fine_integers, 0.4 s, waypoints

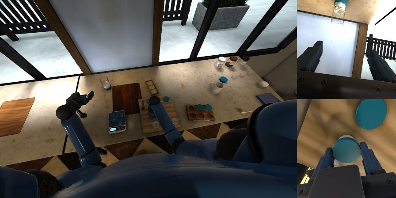R 459 -119 60, 0 0 -100, 71 -71 0, 57. L 576 330 312, 85 0 -53, 0 100 0, 94. Base. Head -10 57. Camera 99 -12 894, 53 -10 -84, -18 -98 0
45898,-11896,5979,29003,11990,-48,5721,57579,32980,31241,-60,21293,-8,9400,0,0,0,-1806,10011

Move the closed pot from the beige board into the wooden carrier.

45968,-12819,10876,29003,11994,-38,4741,57580,32971,31242,-59,21292,-8,9400,-1,-2,-3,-1806,10000
